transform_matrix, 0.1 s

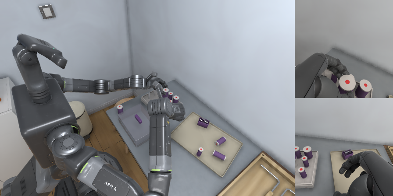R 499 -260 221, 12 41 -90, 93 -36 -4, 37, tips 15 21 124, 24 73 125, 6 74 125, -10 40 66, -21 39 60. L 637 -70 149, 47 -52 -71, -74 -67 1, 30, tips 15 -25 124, 24 -69 126, 6 -70 125, -10 -42 56, -22 -42 51. Base. Camera 118 -588 823, 42 56 -71, 80 -59 0
right matrix: 0.340 0.933 0.116 0.499 0.837 -0.357 0.414 -0.260 0.428 -0.044 -0.903 0.221; gripper: 0.037; thumb: 0.015 0.021 0.124; index: 0.024 0.073 0.125; middle: 0.006 0.074 0.125; ring: -0.010 0.040 0.066; little: -0.021 0.039 0.060
left matrix: 0.480 -0.743 0.466 0.637 -0.527 -0.669 -0.523 -0.070 0.701 0.005 -0.713 0.149; gripper: 0.030; thumb: 0.015 -0.025 0.124; index: 0.024 -0.069 0.126; middle: 0.006 -0.070 0.125; ring: -0.010 -0.042 0.056; little: -0.022 -0.042 0.051
base: 0.000 0.000 0.000

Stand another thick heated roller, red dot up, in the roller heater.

right matrix: 0.341 0.933 0.117 0.499 0.837 -0.357 0.414 -0.260 0.428 -0.043 -0.903 0.221; index: 0.024 0.072 0.125; middle: 0.006 0.073 0.125
left matrix: 0.478 -0.743 0.469 0.637 -0.527 -0.669 -0.524 -0.070 0.703 0.003 -0.711 0.147; gripper: 0.015; thumb: 0.016 -0.037 0.121; index: 0.023 -0.064 0.125; middle: 0.006 -0.064 0.123; ring: -0.011 -0.042 0.056
